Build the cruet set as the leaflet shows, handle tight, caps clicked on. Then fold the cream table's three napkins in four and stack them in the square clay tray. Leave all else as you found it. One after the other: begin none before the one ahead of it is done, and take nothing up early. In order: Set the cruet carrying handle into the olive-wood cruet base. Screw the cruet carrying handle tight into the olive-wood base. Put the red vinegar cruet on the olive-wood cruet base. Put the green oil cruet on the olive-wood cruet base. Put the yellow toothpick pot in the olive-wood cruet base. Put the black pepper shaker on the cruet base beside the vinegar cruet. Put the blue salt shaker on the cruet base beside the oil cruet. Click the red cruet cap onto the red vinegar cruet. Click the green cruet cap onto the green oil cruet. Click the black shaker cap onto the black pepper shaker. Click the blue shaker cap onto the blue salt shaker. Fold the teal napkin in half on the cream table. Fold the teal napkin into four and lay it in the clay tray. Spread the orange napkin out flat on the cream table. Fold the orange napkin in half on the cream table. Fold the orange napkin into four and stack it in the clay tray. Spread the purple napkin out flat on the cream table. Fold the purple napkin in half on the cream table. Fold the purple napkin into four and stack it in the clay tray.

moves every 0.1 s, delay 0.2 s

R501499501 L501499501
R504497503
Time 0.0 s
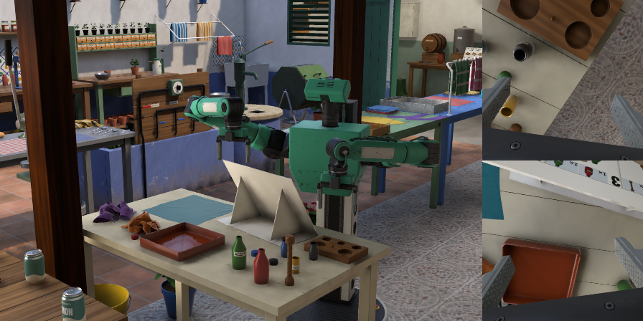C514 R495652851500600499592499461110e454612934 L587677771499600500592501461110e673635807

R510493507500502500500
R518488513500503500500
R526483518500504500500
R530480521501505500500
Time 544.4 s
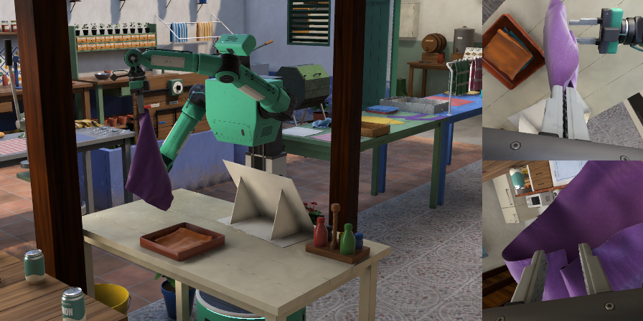C514 R403680867517509402599500517036e400695999 L403605864510600500503500600002e490563878

R503503501
hold
R502499501
hold
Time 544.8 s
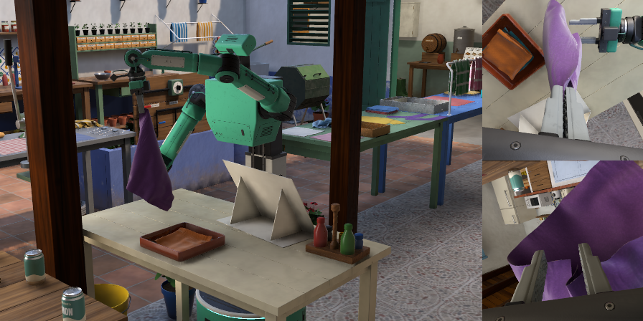C514 R403682867518509402598499518036e400695999 L403605864510600500503500600002e490563878

hold
hold
hold
hold
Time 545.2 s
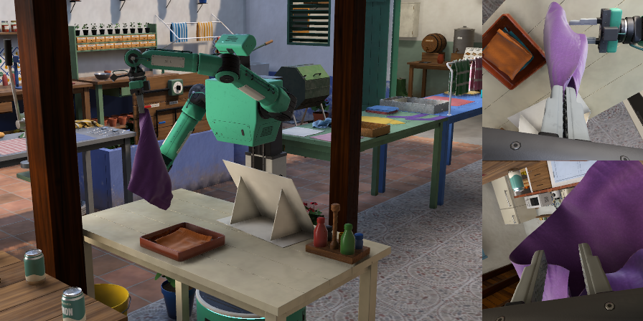C514 R403682867518509402598500518036e400695999 L403605864510600500503500600002e490563878

hold
hold
hold
hold
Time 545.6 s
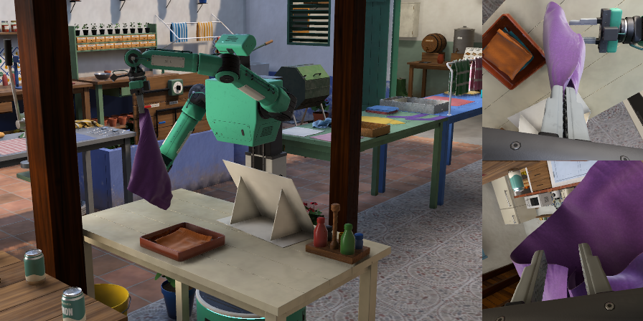C514 R403682867518509402598500518036e400695999 L403605864510600500503500600002e490563878

hold
hold
hold
hold
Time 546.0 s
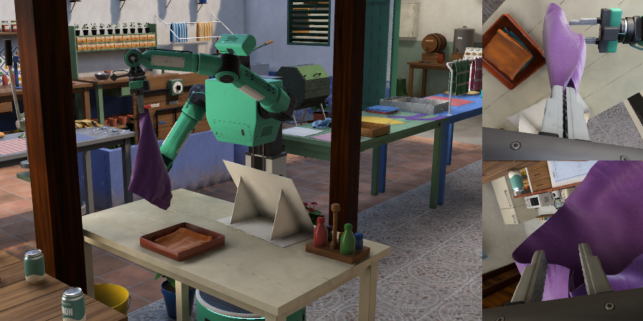C514 R403682867518509402598500518036e400695999 L403605864510600500503500600002e490563878

hold
hold
hold
R501497499500500500497
R501494499499500501490
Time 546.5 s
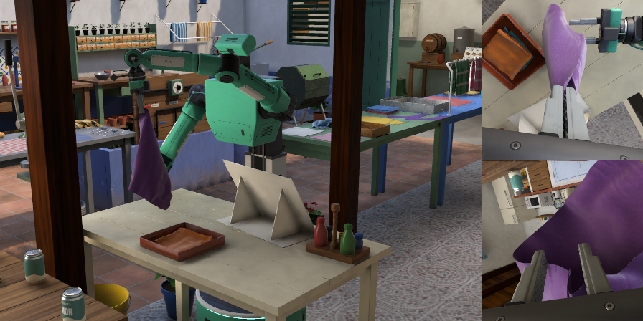C514 R403682867518509402598500518036e400695999 L403605864510600500503500600002e490563878

R502493499
R502495499
R502497499
hold
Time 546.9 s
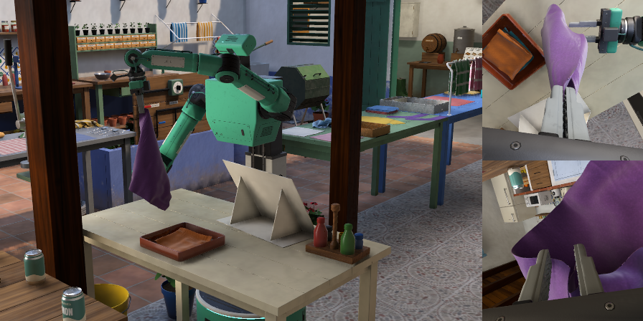C514 R403681867518508402598500518026e400695999 L403605864510600500503500600002e490563878

hold
R501499501500500500490
hold
hold
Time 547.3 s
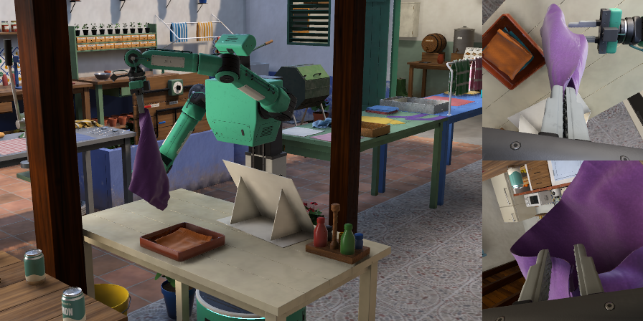C514 R403680866518508402598500518026e400695999 L403605864510600500503500600002e490563878

hold
R502499500500500500492
R502499500500500500492
R502499500500500500495
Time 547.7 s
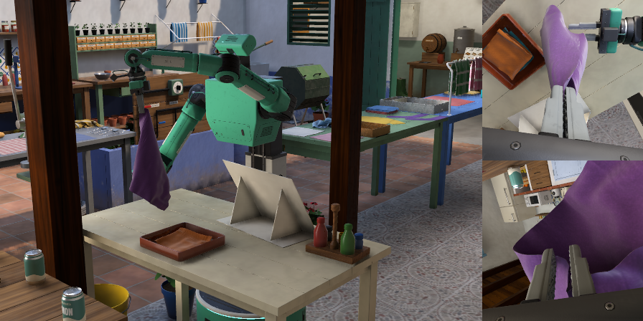C514 R403681867518508402598500518007e400695999 L403605864510600500503500600002e490563878

hold
hold
hold
hold
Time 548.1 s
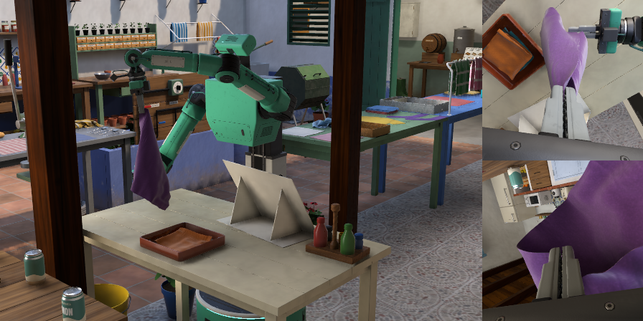C514 R403681866518508402598500518002e400695999 L403605864510600500503500600002e490563878

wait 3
R499497506502499501500 L503500501500503500500
R496496512504497501500e485491508 L504502502500507500500
R492495520506496501500e477486514 L505504503500511500500
R490494525507495502500 L505506504500514500500
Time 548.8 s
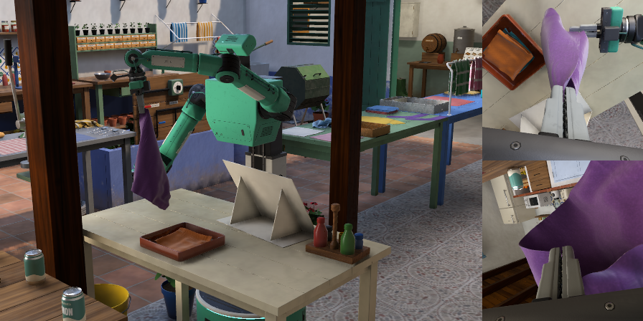C514 R402680868518510402598501519002e400695999 L404605864510599500506500600002e490563878

R488493528508494502500 L506506504500516500500
R488491529508493502500 L507506504500517500500
R488490529509492502500 L508507504501517500500e504501495
R488490528509492502500 L508508504501517499500
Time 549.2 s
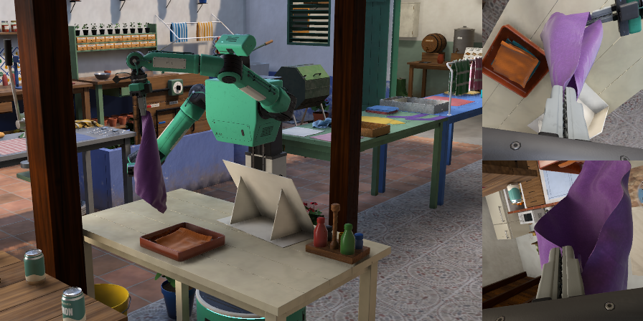C514 R397678878525521405597501526002e390689999 L405608865510599497526500596002e492563876

R488490524509493503500 L509508505500517500500
R490490519508493504500 L510508506500517500500
R491490516508493505500 L510506505500517500500
R492490515508493505500 L508505504501517500500
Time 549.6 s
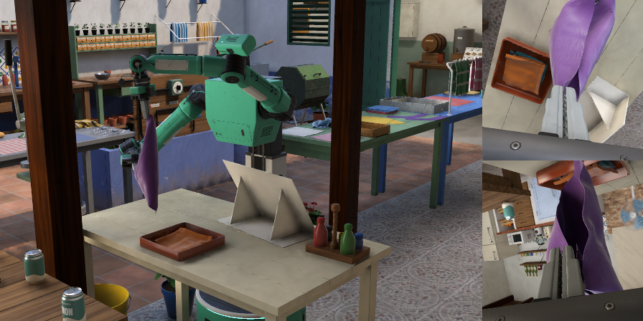C514 R392674889533533412593500535002e380680999 L408611867509599495549500587002e496563873

R492489514509492505500 L507504505501517500500
R491489514508492505500 L508505505501517500500e506501495
R491488514508493505500 L509505505501518500500
R492488514508493505500 L509505505501517501500
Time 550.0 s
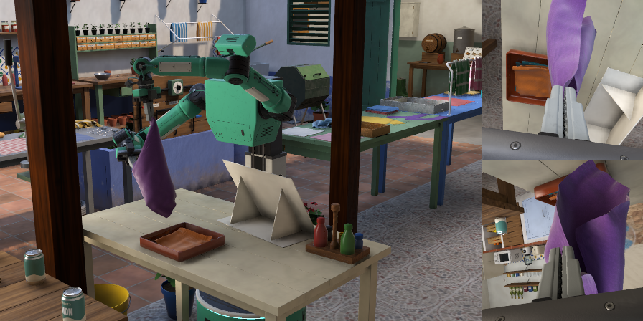C514 R388670895540546420589502545002e374672999 L411614869508599493569499572002e499563870

R492488513509493505500 L509505506501517501500
R491488513509492505500 L509505506500517500500
R491488514508492505500 L509505506500517500500
R491488514508493505500 L509505506501517500500
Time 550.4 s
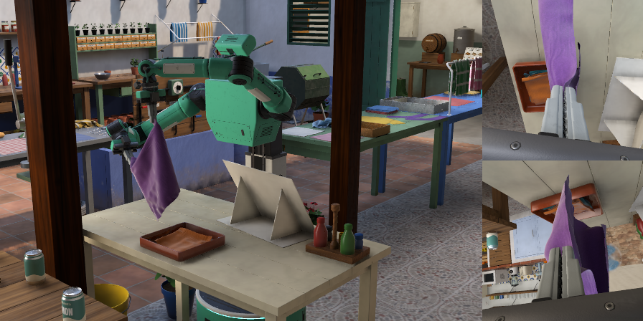C514 R383666901543558431584502554002e368664999 L413616871505600492585499553002e503564867

R492487513508493505500 L509505506501518500500
R492486512508493505500 L509506505501517500500e506503495
R492486511508493505500 L509506505501517500500
R493485510508493506500 L508505506501517501500
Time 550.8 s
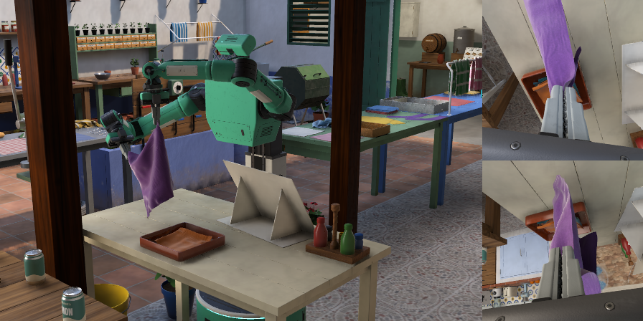C514 R379661906545568443578501563002e364656999 L416619874503600491596499529002e507565864

R494486508508493507500 L508505506501517500500
R495486506507494508500 L509505506501517500500
R494486506507495508500 L508505505501517500500
R494486506507494509500 L508506505501517500500
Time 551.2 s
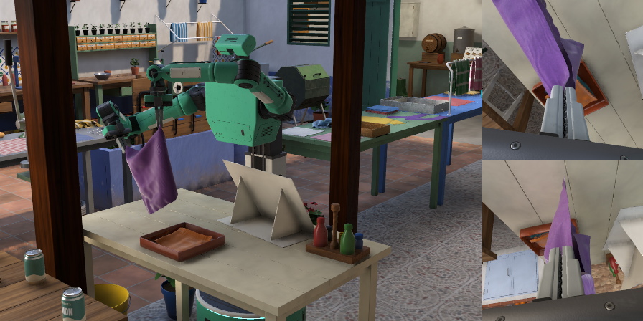C514 R376655910544578455571501570002e361649999 L419622876501600492600499505002e510567862

R495485505506494509500 L508506506502517499500
R496485503506494508500 L508505506502518499500e503506496
R496484503506495508500 L507505505502517499500
R496484503507494509500 L507505505502517500500
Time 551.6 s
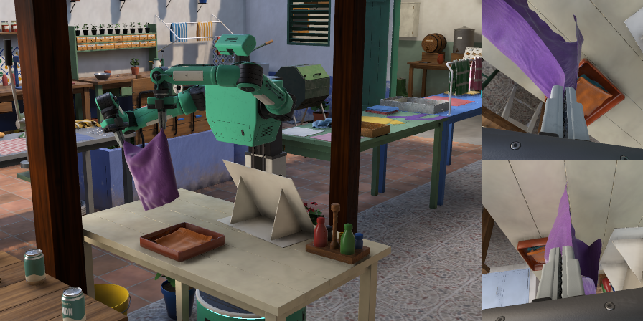C514 R373650912537586466565502576002e359642999 L422624878500600494598499480002e512570859

R496484504507494509500e496477486 L508506505502517500500
R496484503507494508500e495471489 L508506505502517499500
R495483503506495508500e495468491 L507505505501517499500
R495483504506495509500e496469491 L507506505501517499500
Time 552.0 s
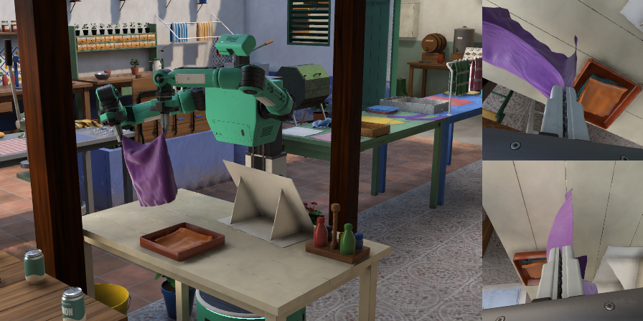C514 R370644913529593477558502581002e357635999 L424627880499600496590499456002e514572857

R495483504506494509500e497468491 L507506505502517500500
R495484503506494508500e498468492 L507506505502517499500
R496484502506495507500e500474490 L507504504502516499500
R496486503505496507500e500479490 L506504504501514500500
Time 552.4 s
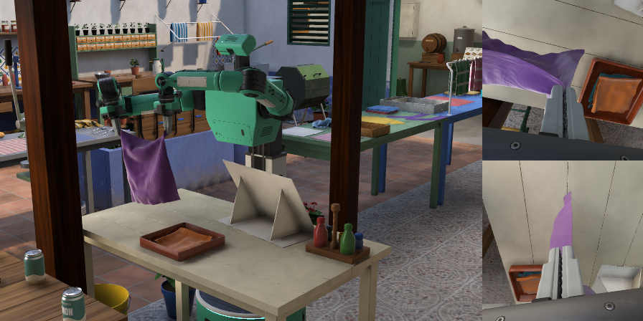C514 R368637915518597487551501586002e355621999 L426630882500600498577499436002e515575856

R497489503504496506500e500484493 L505503504501511500500
R499492502503497504500e501488496 L504503503501507500500
Re501491495 L502499501501504500500
R501499501
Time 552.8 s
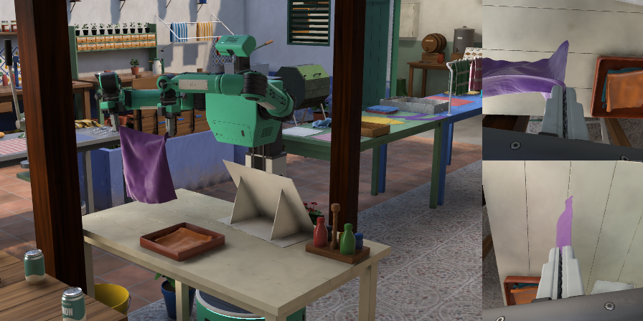C514 R366632915510599495546500589002e355612999 L428632884500600500563500423002e516578854

hold
hold
hold
L502499501
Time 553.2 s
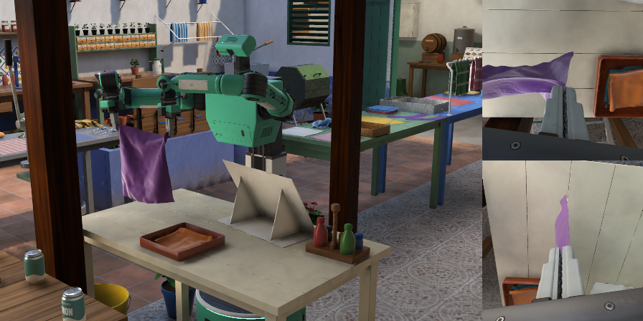C514 R365632915509599496545500589002e355610999 L428632884501600501562500421002e517578854

hold
hold
hold
hold
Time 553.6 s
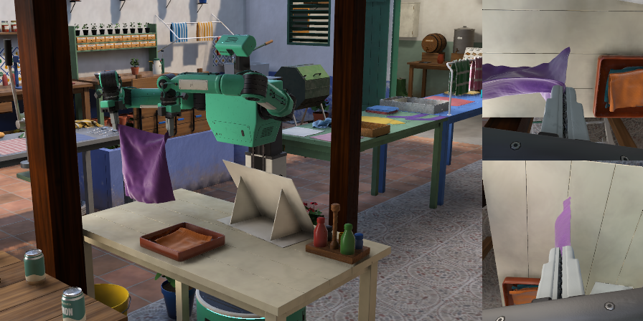C514 R365632915509599496545500589002e355610999 L428632884500600500562500421002e517578854

hold
hold
hold
hold
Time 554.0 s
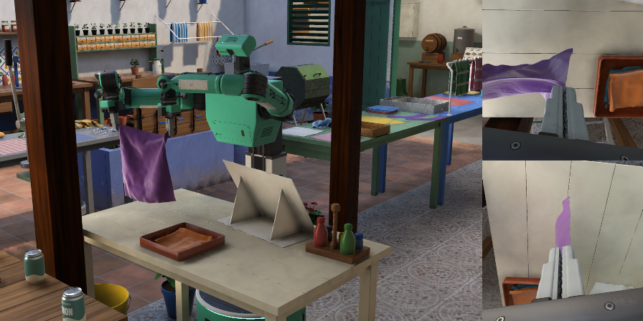C514 R365632915509599496545500589002e355610999 L428632884500600500562500421002e517578854

hold
hold
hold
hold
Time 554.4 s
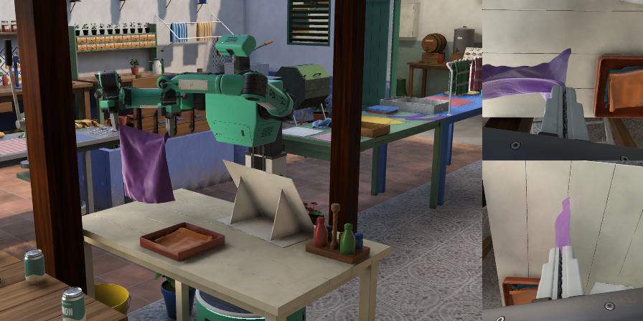C514 R365632915509599496545500589002e355610999 L428632884500600500562500421002e517578854

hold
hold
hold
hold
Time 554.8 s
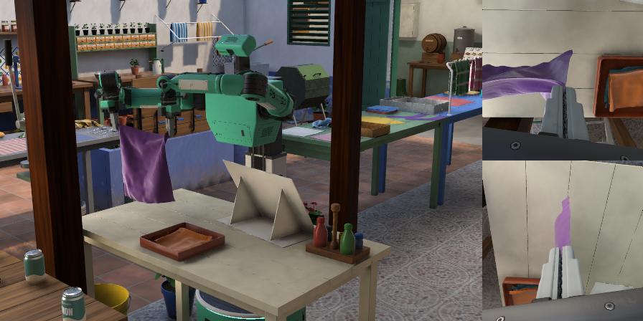C514 R365632915509599496545500589002e355610999 L428632884500600500562500421002e517578854

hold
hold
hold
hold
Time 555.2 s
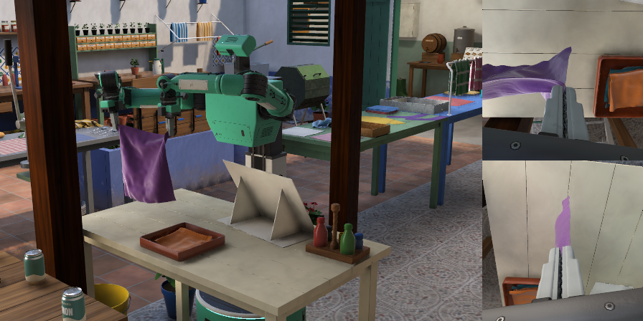C514 R365632915509599496545500589002e355610999 L428632884500600500562500421002e517578854

B494498500
B481495500
B465491500
B453487500
